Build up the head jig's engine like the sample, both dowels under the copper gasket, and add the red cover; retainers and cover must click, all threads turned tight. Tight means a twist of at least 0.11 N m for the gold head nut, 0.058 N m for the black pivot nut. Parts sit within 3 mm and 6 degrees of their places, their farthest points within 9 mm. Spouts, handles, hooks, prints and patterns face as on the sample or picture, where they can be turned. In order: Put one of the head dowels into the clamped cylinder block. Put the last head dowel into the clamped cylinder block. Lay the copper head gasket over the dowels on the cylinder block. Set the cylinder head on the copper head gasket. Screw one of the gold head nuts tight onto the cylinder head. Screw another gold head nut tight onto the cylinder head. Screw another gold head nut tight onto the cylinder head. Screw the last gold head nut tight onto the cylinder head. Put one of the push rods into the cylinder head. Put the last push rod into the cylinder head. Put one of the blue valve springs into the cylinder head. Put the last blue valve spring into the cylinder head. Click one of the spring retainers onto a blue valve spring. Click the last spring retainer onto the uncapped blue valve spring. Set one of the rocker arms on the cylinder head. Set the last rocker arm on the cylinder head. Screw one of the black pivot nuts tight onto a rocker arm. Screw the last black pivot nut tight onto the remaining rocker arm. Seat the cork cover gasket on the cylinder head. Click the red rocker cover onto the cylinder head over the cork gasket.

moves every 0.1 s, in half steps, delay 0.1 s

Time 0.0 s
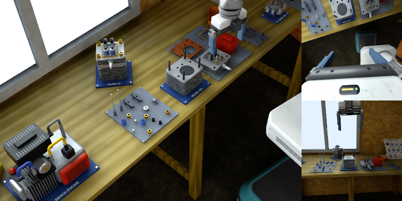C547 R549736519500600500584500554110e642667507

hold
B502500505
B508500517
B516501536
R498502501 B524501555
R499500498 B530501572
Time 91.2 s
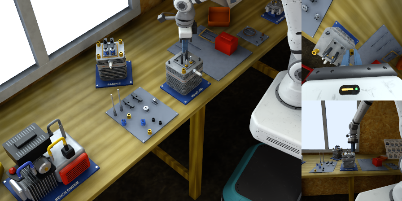C547 R518779565500600500520500598012e593673536

R500500500500606500500
R500500500500606500500
R500500500500606500500
R500500500500606500500
R501500498500604500500
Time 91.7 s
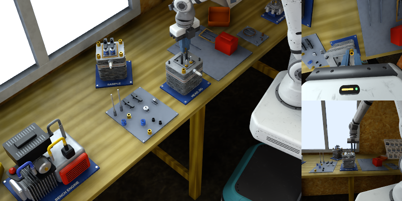C547 R518779565500600500592500538012e593673536

R501500498500604500500
R500500500500606500500
R500500500500600500500
R500500500499564502500
R500500500499524502500
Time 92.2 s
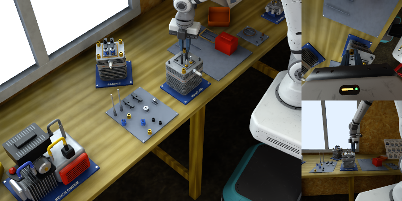C547 R518779565501600500587499451014e593673536

R500500500500506500500
hold
hold
R500500500500500500510
R500500500500500500505
hold
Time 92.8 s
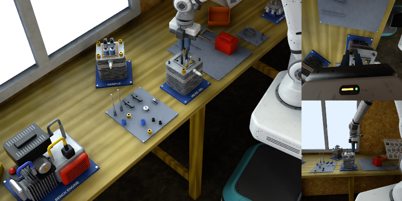C547 R518779565500600500584500446014e593673536

hold
hold
hold
R500486500500500500504
R499470498500494500500
R492448491500470500500
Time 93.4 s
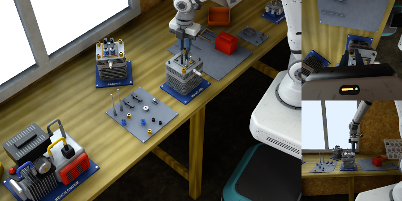C547 R518778565500600500585500447019e594672535

R484434483500444500500
R476430476500418500500
R473436473500402500500
R464450468500394500500
R459466463500392500500
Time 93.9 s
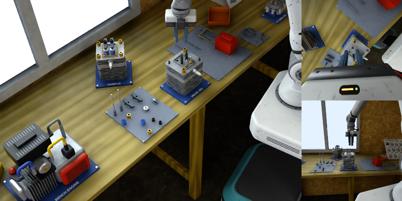C547 R512761560500600500599500511023e596672532

R458500460500392500500
R458530460500394500500
R458544460500394500500
R458546460500394500500
R458544460500392500500
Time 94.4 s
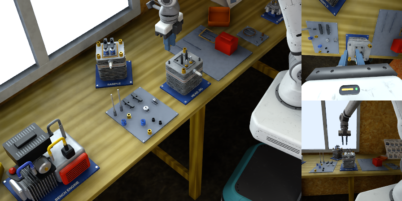C547 R501765549500600500545500589023e586675531

R456540458500392500500
R454538457500394500500
R454538457500394500500
R456538458500392500500
R455538455499392502500
